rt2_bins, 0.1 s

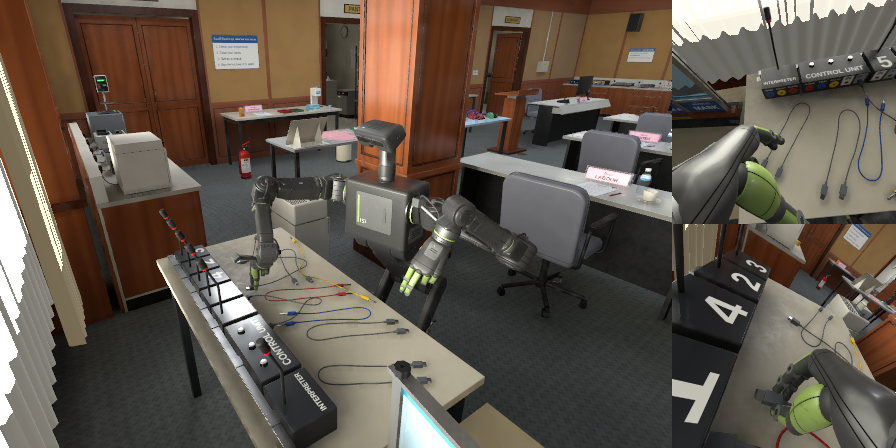R 476 -264 844, 9 -10 -99, -51 -86 4, 9, tips 15 33 125, 24 58 126, 7 57 126, -10 43 56, -22 41 51. L 380 344 1078, -33 -36 -87, -93 -1 36, 96, tips 15 12 123, 23 -106 124, 6 -106 125, -10 -40 66, -21 -39 60. Base. Camera 1225 779 1642, -69 -60 -40, -65 76 0

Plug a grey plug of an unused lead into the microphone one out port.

0 135 127 128 128 128 128 255 128 128 128 128 128 128 128 128 128 128 128 128 128 128 128 128 128 128 128 128 128 0 128 128 128 128 128 128 128 128 128 128 128 128 128 128 128 128 128 128
